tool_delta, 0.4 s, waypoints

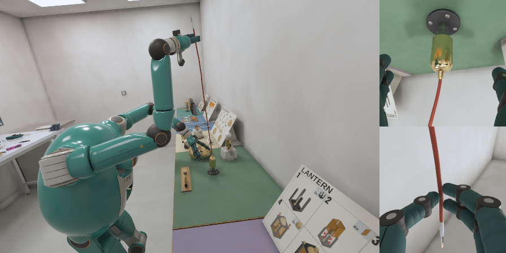R 29 -138 815, 53 -24 81, -84 -6 53, 2, tips 0 -12 146, 12 7 148, -12 7 147. L 48 512 1011, 62 72 -32, 45 1 89, 126, tips 0 74 146, 12 -73 147, -12 -73 147. Base. Camera 643, -3 30 95, 100 10 0

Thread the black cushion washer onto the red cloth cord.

R527494484500500500498t500509496i500493497m500494497 L510490495503509505483t500489499i500512500m500512500 B500500500
